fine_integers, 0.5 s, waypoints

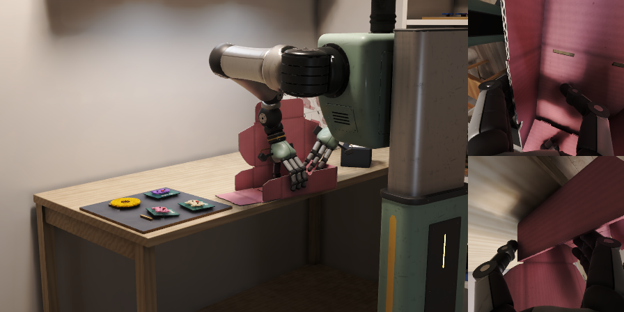R 549 -193 60, 24 52 -82, -81 57 13, 93, tips 0 -57 145, 23 47 147, 0 53 146, -23 53 147. L 461 -40 31, -31 -13 -94, 95 5 -32, 47, tips 0 32 144, 23 -33 146, 0 -33 147, -23 -34 147. Base. Camera -1130 1236 563, 81 -54 -21, -55 -83 -1
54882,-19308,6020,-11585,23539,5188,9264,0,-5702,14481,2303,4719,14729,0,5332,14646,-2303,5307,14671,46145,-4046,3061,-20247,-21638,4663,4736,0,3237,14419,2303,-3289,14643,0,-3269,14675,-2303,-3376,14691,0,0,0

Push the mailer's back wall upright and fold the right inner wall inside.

54260,-19476,5689,-11737,24198,4693,7442,0,-5287,14462,2303,4799,14639,0,4879,14645,-2303,4857,14671,46294,-3873,2153,-19937,-21669,4824,6523,0,5233,14619,2303,-3319,14644,0,-3074,14579,-2303,-2532,14553,-9,-12,-1
